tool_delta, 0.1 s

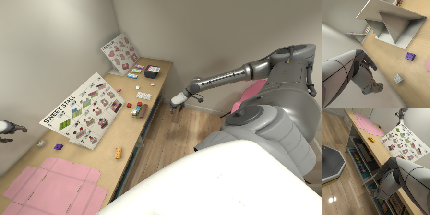R 103 617 441, 1 100 1, -97 1 -26, 22, tips 14 24 134, 17 77 136, 7 47 80, -11 43 71. L -771 560 240, -26 96 14, -51 -1 -86, 29, tips 13 -19 134, 16 -83 136, 7 -47 80, -11 -43 71. Base. Head -33 52. Camera 717, 0 79 61, 100 0 0

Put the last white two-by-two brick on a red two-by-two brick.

R500500528500500500499t500500500i500500500m500500500r500500500 L508500526500500500499t500500500m500500500r500500499 B500500500 E501500
